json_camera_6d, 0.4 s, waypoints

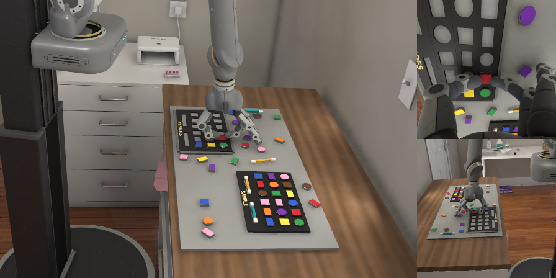R 44 -6 1715, -2 85 52, 100 -4 9, 16, tips 0 -22 158, 30 108 169, 0 18 160, -30 109 169. Base. Camera 899, 8 -85 -52
{"arm": {"position": [0.044, -0.006, 1.715], "rotation": [-0.096, -0.523, 0.847, 0.995, -0.036, 0.091], "gripper": 0.016, "thumb": [0.000, -0.022, 0.158], "index": [0.030, 0.108, 0.169], "middle": [0.000, 0.018, 0.160], "ring": [-0.030, 0.109, 0.169]}, "base": [0.000, 0.000, 0.000]}

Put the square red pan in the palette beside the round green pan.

{"arm": {"position": [0.044, -0.004, 1.716], "rotation": [-0.096, -0.522, 0.848, 0.995, -0.036, 0.090], "gripper": 0.001, "thumb": [0.000, -0.021, 0.158], "index": [0.030, 0.109, 0.169], "middle": [0.000, 0.016, 0.159], "ring": [-0.030, 0.108, 0.169]}, "base": [0.000, 0.000, 0.000]}
